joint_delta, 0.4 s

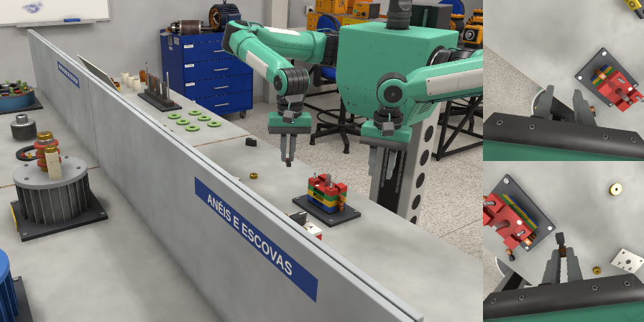R joints 101 12 -102 87 -79 81 23, 591 32 134, 1 0 -100, 76 -65 0, 11. L joints 122 53 -124 117 -77 74 78, 511 270 147, 1 0 -100, 35 -94 0, 32. Torso joints 567. Base. Camera 1447 793 622, -61 -68 -40, -74 67 1

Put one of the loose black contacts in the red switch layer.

R491452525534491505292490 L460619512521432530671500 T501 B500500500
